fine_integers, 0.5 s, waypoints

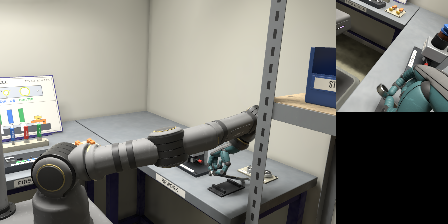R 503 -93 53, -39 -21 -90, 3 97 -24, 1, tips 15 30 88, 15 48 93, 6 38 54. Base. Camera -156 -685 466, 60 77 -24, 80 -60 4
50251,-9349,5311,-1123,-27251,3199,69,1500,2989,8827,1522,4848,9307,554,3787,5393,0,0,0

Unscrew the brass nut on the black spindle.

49812,-9266,3311,-1475,-28723,3473,0,1699,4480,8229,1932,3041,7801,555,3802,5386,3,11,5
